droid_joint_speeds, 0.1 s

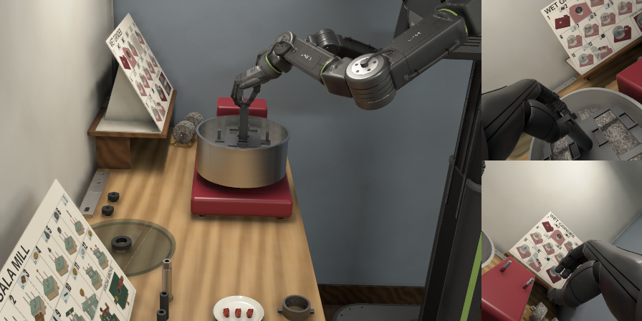R joints -10 25 -9 126 -8 -43 32, 502 -228 304, 58 0 -82, 82 0 58, 24, tips 12 21 104, 18 58 105, 3 58 105, -10 58 102, -23 60 91. L joints 55 24 -72 95 25 -67 73, 568 3 281, 6 -22 -97, -100 2 -7, 6, tips 13 -30 104, 18 -48 105, 3 -49 105, -11 -43 103, -24 -44 92. Torso joints 921. Base. Camera 639 1555 795, -4 -91 -40, -100 2 5

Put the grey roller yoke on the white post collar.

[0.00, 0.00, 0.00, 0.00, 0.00, 0.00, 0.00, 0.70, 0.000, 0.000, 0.000, 0.000, 0.000, 0.000, 0.000, 0.000, 0.000, 0.000, 0.000, 0.000, 0.000, 0.000, 0.000, -0.12, -0.03, -0.04, -0.13, -0.13, 0.15, 0.02, 1.00, 0.000, 0.000, 0.000, 0.000, 0.000, 0.000, 0.000, 0.000, 0.000, 0.000, 0.000, 0.000, 0.000, 0.000, 0.000, 0.000, 0.000, 0.000, 0.00]
